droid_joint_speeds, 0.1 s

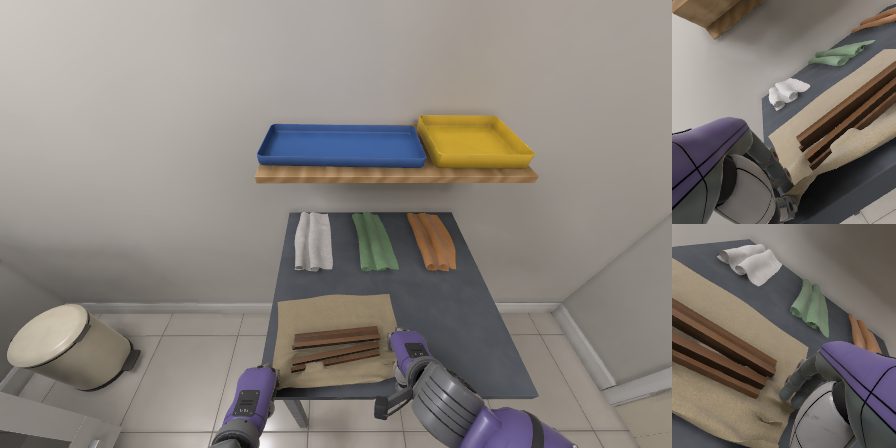R joints 6 35 -39 125 -11 -69 53, 311 -128 34, 0 0 -100, 100 0 0, 60, tips 15 10 124, 21 84 125, 4 85 125, -12 84 122. L joints -12 34 -38 124 -43 -52 69, 268 129 25, 26 0 -97, -97 0 -26, 0, tips 16 -44 122, 21 -57 125, 4 -55 124, -13 -52 122. Torso joints 495. Base. Head 0 45. Camera 131 0 631, 71 0 -70, 0 -100 0

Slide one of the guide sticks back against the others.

[0.01, -0.03, -0.01, -0.06, -0.02, 0.04, 0.00, 0.46, 0.000, 0.014, 0.000, 0.000, -0.010, 0.000, 0.000, -0.016, 0.000, 0.000, 0.000, 0.000, 0.00, 0.00, 0.00, 0.00, 0.00, 0.00, 0.00, 1.00, 0.000, 0.000, 0.000, 0.000, 0.000, 0.000, 0.000, 0.000, 0.000, 0.000, 0.000, 0.000, 0.000, 0.000, 0.000, 0.00, 0.00, 0.00]
